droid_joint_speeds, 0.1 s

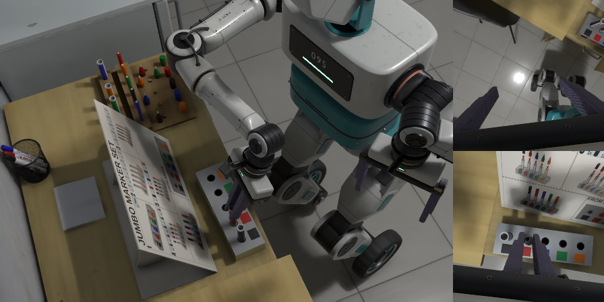R joints 92 0 -93 92 -108 93 -73, 455 57 104, 34 -9 -94, -24 -97 0, 17. L joints 160 79 -115 128 -51 115 -105, 249 330 306, 0 0 -100, 33 -94 0, 128. Torso joints 279. Base. Camera 820 625 1398, -30 -46 -84, -79 61 -6

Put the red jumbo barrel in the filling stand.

[-0.08, 0.00, -0.08, -0.02, -0.08, -0.08, 0.02, 1.00, -0.01, 0.00, 0.00, -0.01, -0.01, 0.00, -0.01, 0.00, 0.000, 0.000, 0.000, 0.00]
